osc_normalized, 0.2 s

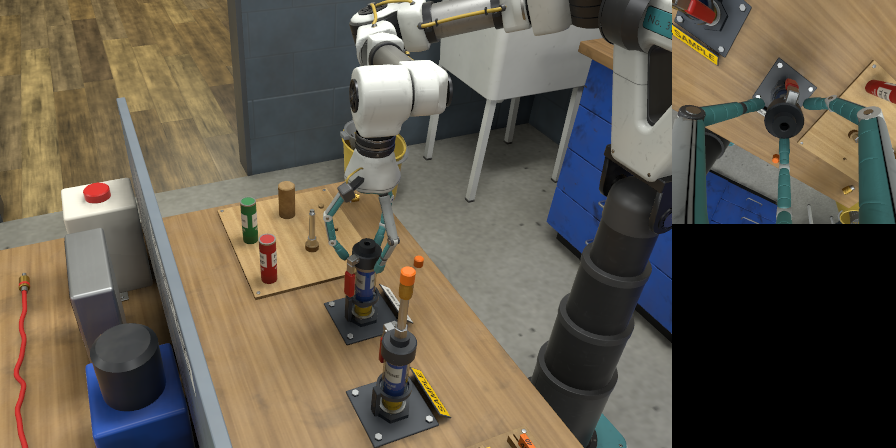R 469 -112 140, 0 0 -100, 11 -99 0, 58, tips 0 -36 199, 31 18 199, -30 18 199. Base. Camera 842 607 804, -32 -73 -60, -92 38 2

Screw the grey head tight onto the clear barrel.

[-0.001, -0.003, 0.128, 0.001, 0.002, 0.083, 0.33, 0.000, 0.000, 0.000, 0.000, 0.000, 0.000, 0.000, 0.000, 0.000, 0.000, 0.000, 0.000]
